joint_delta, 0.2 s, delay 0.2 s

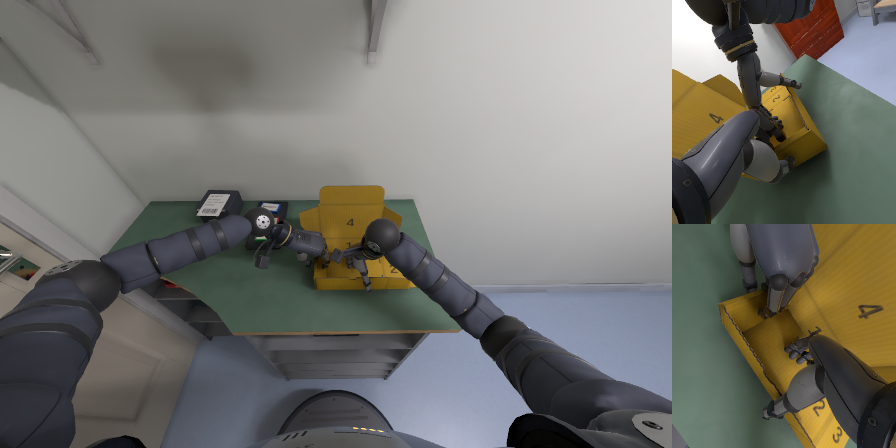R joints 31 23 -45 108 31 -96 29, 459 -84 882, -29 -11 -95, 88 36 -30, 89, tips 15 -5 125, 20 102 124, 4 96 125, -12 93 122, -27 93 108. L joints 62 36 -82 90 104 -47 -54, 490 33 895, 1 -16 -99, 3 99 -16, 6, tips 16 -32 123, 18 -61 124, 6 -45 68, -10 -41 62, -21 -40 56. Torso joints 751. Base. Head -2 47. Camera 125 -3 1462, 68 -3 -73, -4 -100 0

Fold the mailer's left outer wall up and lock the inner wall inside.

R503494493473509488493498t499501500i501497501m500499500l500502500 L494496503488510497488494t504467484i502525488m500500497r500500496l501499497 T499 B500500500
